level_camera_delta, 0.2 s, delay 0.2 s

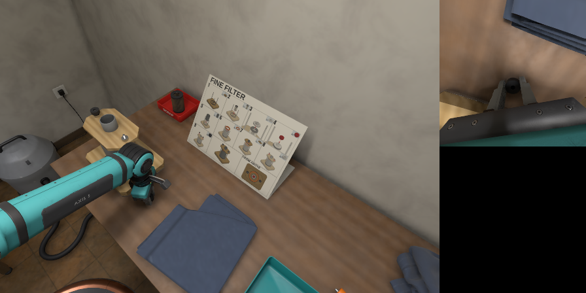R -237 819 450, 0 100 0, -10 0 -100, 29. Base. Camera 1654, 1 76 65, 100 -1 0

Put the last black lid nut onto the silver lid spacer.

R500472501500493500472 B500500500
